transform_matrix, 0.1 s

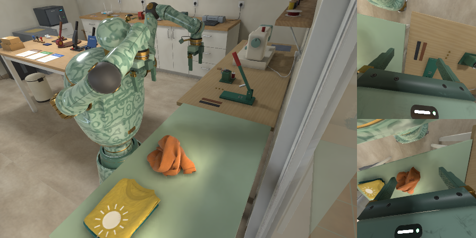R 284 35 1086, 0 0 -100, 0 100 0, 110. L 324 438 1038, 0 0 -100, 0 100 0, 110. Base. Camera 861 -582 1492, -45 67 -59, 85 53 -4
right matrix: -1.000 0.000 -0.002 0.284 0.000 1.000 -0.002 0.035 0.002 -0.002 -1.000 1.086; gripper: 0.110
left matrix: -1.000 -0.001 -0.001 0.324 -0.001 1.000 -0.002 0.438 0.001 -0.002 -1.000 1.038; gripper: 0.110
base: 0.000 0.000 0.000

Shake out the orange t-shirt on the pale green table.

right matrix: -1.000 0.000 -0.001 0.283 0.000 1.000 0.000 0.034 0.001 0.000 -1.000 1.086
left matrix: -1.000 -0.001 0.000 0.324 -0.001 1.000 -0.001 0.438 0.000 -0.001 -1.000 1.038
base: 0.008 0.010 0.018
